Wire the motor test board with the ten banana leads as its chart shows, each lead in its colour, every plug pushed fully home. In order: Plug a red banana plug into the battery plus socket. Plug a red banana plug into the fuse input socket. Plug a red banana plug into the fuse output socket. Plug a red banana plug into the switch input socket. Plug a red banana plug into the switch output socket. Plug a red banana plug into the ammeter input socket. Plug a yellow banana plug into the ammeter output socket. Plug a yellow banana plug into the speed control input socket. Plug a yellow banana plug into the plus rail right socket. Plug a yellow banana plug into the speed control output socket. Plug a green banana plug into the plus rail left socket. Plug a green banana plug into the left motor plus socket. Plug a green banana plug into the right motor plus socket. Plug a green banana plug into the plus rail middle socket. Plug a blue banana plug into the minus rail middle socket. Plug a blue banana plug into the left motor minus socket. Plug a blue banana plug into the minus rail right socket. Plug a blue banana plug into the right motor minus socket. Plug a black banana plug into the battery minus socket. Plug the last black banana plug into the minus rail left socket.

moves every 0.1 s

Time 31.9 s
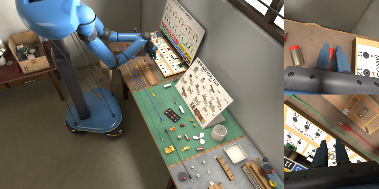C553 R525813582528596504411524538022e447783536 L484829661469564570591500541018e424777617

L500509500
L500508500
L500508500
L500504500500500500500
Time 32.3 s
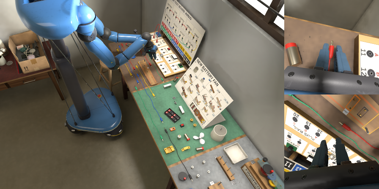C553 R525813582528596504411524538022e447783536 L484832662469564570591500541018e425777617

L500501500
hold
L500501500500500500483
hold
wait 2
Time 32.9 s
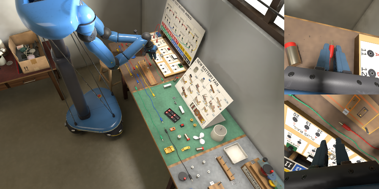C553 R525813582528596504411524538022e447783536 L484832661469564570591500541011e425776617

hold
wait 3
L500499500
L500496499
L501493498497500499500
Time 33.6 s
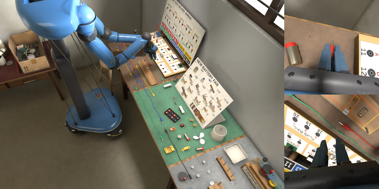C553 R525813582528596504411524538022e447783536 L485832661469564570591500541011e425777617

L501491497494500497500
R499500500497498500500 L501491496487500494500
R498502500494496501500 L502493495480500491500
R496504501488493503500 L502496495476500489500
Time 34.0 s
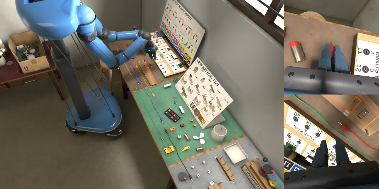C553 R525813582527596501410525535022e447782537 L485828659475579556591500541011e420779619

R495507501482489504500 L502497495474500488500
R494509502477486505500 L503497495472500488500
R493509502475485505500 L503497494472500488500
R493509502474485505500 L503497493472500488500
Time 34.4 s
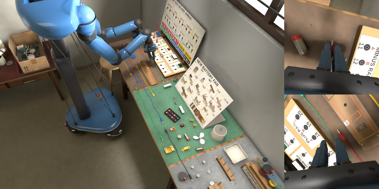C553 R522817582523594475404526508022e451779545 L486827657492598519591500541011e415781626

R493509501474485505500 L503496493472500488500
R494509502475485505500 L503496493473500488500
R494509503475485505500 L503497493475500488500
R494509503476485505500 L502498494480500491500
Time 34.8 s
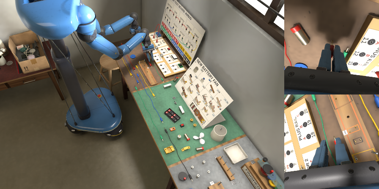C553 R520821583525580445404515477022e452773555 L488826654510597479591500541011e411782632

R494508502478486505500 L501498496486500494500
R495506502483490503500 L501498498492499497500
R497504501489494502500
R499502500495497501500 L500500499500500499500
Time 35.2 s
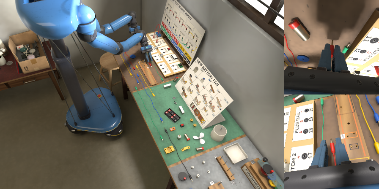C553 R518824584531566431408502461022e453769562 L488825653515593466591500541011e410782634

R500501500
hold
hold
hold
R500500499
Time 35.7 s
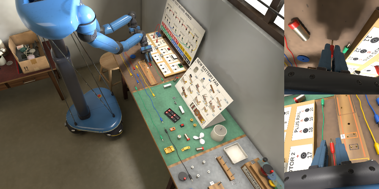C553 R518825584531564430409500459022e453769563 L488825653516593466591499541011e410782634

R500500498500499500500
R501499497
hold
R500499499
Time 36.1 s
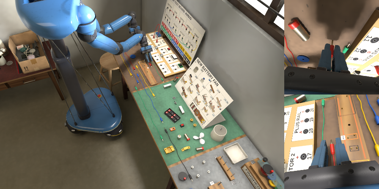C553 R518825583532564430409500458022e452769562 L488825653516593466591499541011e410782634

hold
R500500500
hold
hold
R502504500500500500496
